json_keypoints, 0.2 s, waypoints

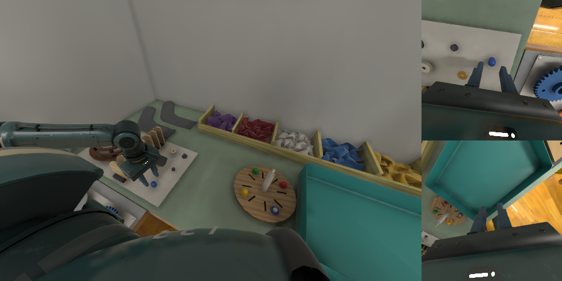R 360 -357 1101, -1 1 -100, -51 -86 0, 24. L 262 357 879, 0 0 -100, -99 11 0, 36. Base. Head 26 43. Camera 104 36 1329, 66 32 -68, 44 -90 0
{"right": {"points": [361.1, -358.0, 1221.1, 371.2, -338.2, 1101.1, 348.8, -376.4, 1101.1]}, "left": {"points": [261.9, 357.2, 998.7, 234.0, 360.1, 878.7, 289.6, 353.9, 878.7]}, "base": [0.0, 0.0, 0.000], "head": [0.452, 0.750]}

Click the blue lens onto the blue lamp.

{"right": {"points": [361.2, -358.1, 1221.0, 371.3, -338.4, 1101.0, 349.0, -376.5, 1101.0]}, "left": {"points": [261.9, 357.1, 991.7, 234.0, 360.1, 871.7, 289.6, 354.0, 871.6]}, "head": [0.450, 0.747]}
